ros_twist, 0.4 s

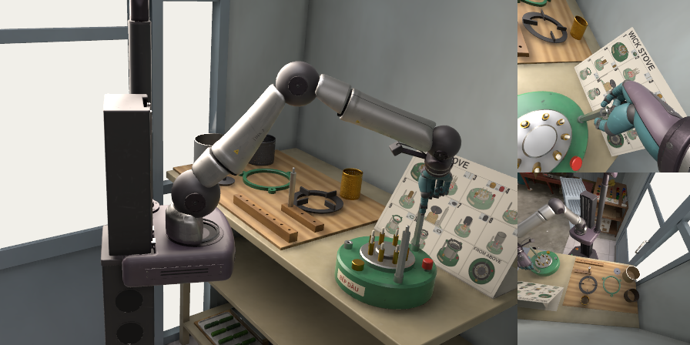R 640 -45 195, 0 -1 -100, 52 86 -1, 14, tips 15 26 124, 15 67 125, 6 43 74, -10 40 66, -21 39 59. Base. Camera -98 -1204 776, 23 90 -37, 97 -22 6

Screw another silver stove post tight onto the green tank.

twist: {linear: {x: -0.001, y: 0.000, z: 0.000}, angular: {x: 0.00, y: -0.01, z: 0.01}}
gripper: {position: 0.014}
thumb: {thumb_x: 0.000, thumb_y: 0.000, thumb_z: 0.000}
index: {index_x: 0.000, index_y: 0.000, index_z: 0.000}
middle: {middle_x: 0.000, middle_y: 0.000, middle_z: 0.000}
ring: {ring_x: 0.000, ring_y: 0.000, ring_z: 0.000}
little: {little_x: 0.000, little_y: 0.000, little_z: 0.000}
cmd_vel: {linear: {x: 0.000, y: 0.000}, angular: {z: 0.000}}
